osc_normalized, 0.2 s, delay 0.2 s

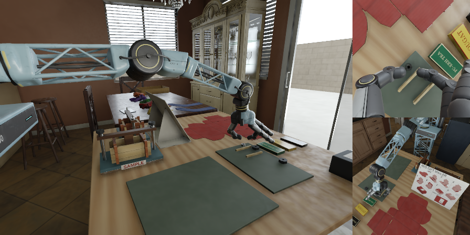R 1074 82 51, 26 8 -96, 66 -74 12, 24, tips 0 -25 158, 30 125 157, 0 23 161, -30 125 157. Base. Camera 411 -574 439, 37 88 -29, 92 -40 -4

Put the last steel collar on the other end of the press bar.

[0.000, 0.006, -0.032, -0.014, 0.002, -0.027, 0.68, 0.000, 0.000, 0.000, 0.000, 0.000, 0.000, 0.000, 0.000, 0.000, 0.000, 0.000, 0.000, 0.000, 0.000, 0.000]
